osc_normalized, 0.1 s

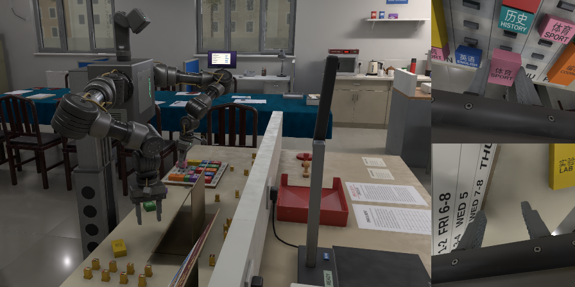R 253 -484 77, 0 0 -100, -89 -45 0, 54. L 257 149 60, -22 3 -97, -13 -99 0, 37. Base. Camera 573 -1646 678, -8 96 -28, 100 8 0

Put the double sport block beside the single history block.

[0.000, 0.000, 0.000, 0.000, 0.000, 0.000, 0.02, -0.004, 0.003, -0.039, 0.000, 0.000, 0.000, 0.49, 0.000, 0.000, 0.000]
